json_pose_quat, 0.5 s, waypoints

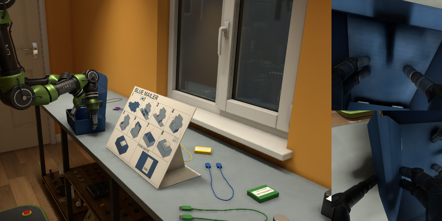R 461 -108 45, 8 32 -94, 12 94 33, 34, tips 0 -24 144, 12 28 146, -12 27 146. L 462 32 20, -1 -10 -100, 100 -4 -1, 54, tips 0 36 145, 12 -35 146, -12 -34 146. Base. Camera -60 -1471 533, 56 78 -28, 82 -57 2
{"right": {"position": [0.461, -0.108, 0.045], "rotation": [0.029, 0.064, 0.984, 0.163], "gripper": 0.034, "thumb": [0.000, -0.024, 0.144], "index": [0.012, 0.028, 0.146], "middle": [-0.012, 0.027, 0.146]}, "left": {"position": [0.462, 0.032, 0.020], "rotation": [0.029, 0.719, 0.694, -0.038], "gripper": 0.054, "thumb": [0.000, 0.036, 0.145], "index": [0.012, -0.035, 0.146], "middle": [-0.012, -0.034, 0.146]}, "base": [0.000, 0.000, 0.000]}

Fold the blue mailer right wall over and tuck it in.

{"right": {"position": [0.470, -0.109, 0.030], "rotation": [-0.001, 0.062, 0.998, -0.030], "gripper": 0.010, "thumb": [0.000, -0.016, 0.143], "index": [0.012, 0.020, 0.145], "middle": [-0.012, 0.019, 0.145]}, "left": {"position": [0.460, 0.033, 0.010], "rotation": [0.036, 0.716, 0.696, -0.038], "gripper": 0.055, "thumb": [0.000, 0.035, 0.145], "index": [0.012, -0.039, 0.148]}}
